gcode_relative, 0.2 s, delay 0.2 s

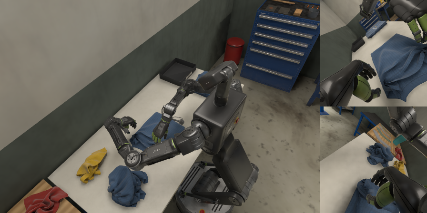R 282 180 123, 1 -1 -100, 3 100 -1, 36, tips 15 21 124, 21 73 125, 4 73 125, -12 73 122, -28 75 110. L 506 233 125, 0 -9 -100, -1 100 -9, 36, tips 15 -21 124, 21 -72 126, 4 -73 125, -12 -73 122, -28 -75 109. Base. Camera -254 783 1294, 46 -51 -73, -79 -62 -6

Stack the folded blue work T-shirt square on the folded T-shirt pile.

T1 G91 G1 X-0.9 Y0.6 Z0.2 A0.0 B0.0 C0.0 S36.2
T2 G91 G1 X-0.9 Y0.3 Z0.4 A0.0 B0.0 C0.0 S36.1
M100 (base) -14.7 21.1 -5.1
